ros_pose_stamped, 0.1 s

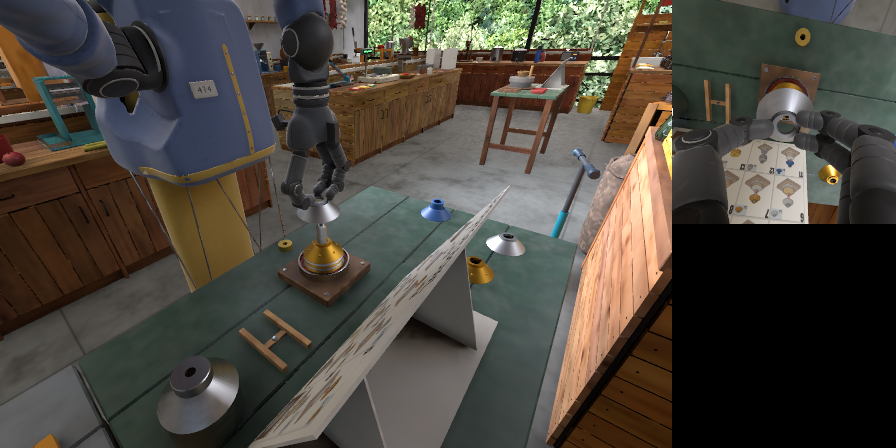R 626 -153 189, -1 -1 -100, -5 100 -1, 24, tips 0 -23 159, 15 23 160, -15 23 160. Base. Camera 977 -547 452, -53 67 -52, 80 60 -3
pose: {position: {x: 0.6258, y: -0.1533, z: 0.1891}, orientation: {x: 0.026, y: -1.000, z: 0.004, w: 0.006}}
gripper: {position: 0.0237}
thumb: {thumb_x: 0.0000, thumb_y: -0.0233, thumb_z: 0.1585}
index: {index_x: 0.0152, index_y: 0.0228, index_z: 0.1595}
middle: {middle_x: -0.0152, middle_y: 0.0231, middle_z: 0.1602}
base: {forward: 0.0000, left: 0.0000, turn_left: 0.000}

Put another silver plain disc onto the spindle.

pose: {position: {x: 0.6277, y: -0.1474, z: 0.1612}, orientation: {x: -0.030, y: -1.000, z: 0.000, w: 0.001}}
gripper: {position: 0.0092}
thumb: {thumb_x: 0.0000, thumb_y: -0.0186, thumb_z: 0.1560}
index: {index_x: 0.0152, index_y: 0.0183, index_z: 0.1575}
middle: {middle_x: -0.0152, middle_y: 0.0175, middle_z: 0.1580}
